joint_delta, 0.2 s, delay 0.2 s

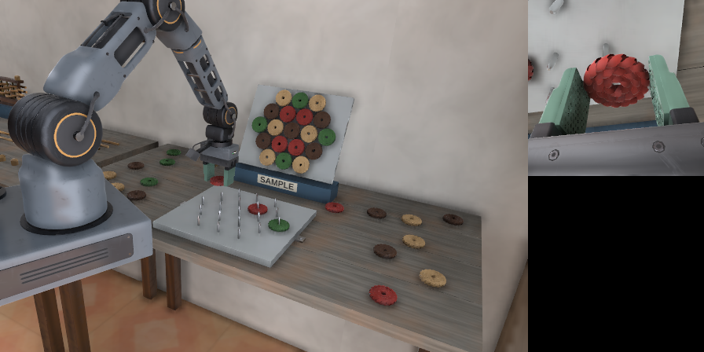R joints -17 41 104 1 35 -6, 493 137 87, 0 0 -100, -39 92 1, 55. Torso joints 556. Base. Camera -100 -742 524, 61 70 -37, 77 -64 6

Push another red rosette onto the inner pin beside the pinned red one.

R583520479495501421490
